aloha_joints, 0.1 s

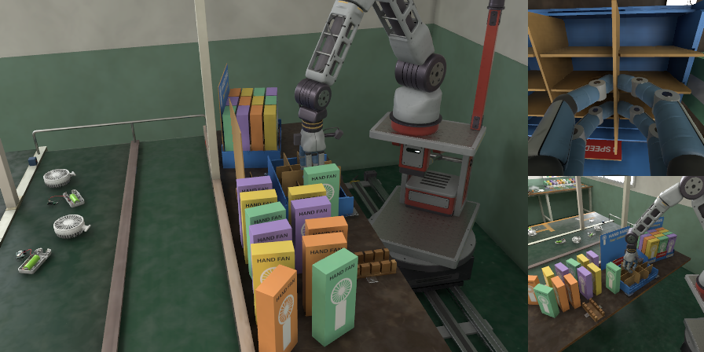R joints 20 32 115 -5 35 -56, 750 -178 104, -5 -4 -100, 76 65 -6, 0, tips 18 -6 146, 18 7 146, -18 7 146, -18 -7 146. Torso joints 381. Base. Camera 1988 414 834, -75 -46 -47, -50 86 -4
[0.343, 0.562, 2.004, -0.094, 0.611, -0.971, 0.00, 0.018, -0.006, 0.146, 0.018, 0.007, 0.146, -0.018, 0.007, 0.146, -0.018, -0.007, 0.146, 0.381, 0.000, 0.000, 0.000]

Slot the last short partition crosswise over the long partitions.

[0.343, 0.561, 2.004, -0.094, 0.610, -0.971, 0.00, 0.018, 0.007, 0.140, 0.018, -0.012, 0.136, -0.018, -0.012, 0.136, -0.018, 0.010, 0.138, 0.381, 0.000, 0.000, 0.000]
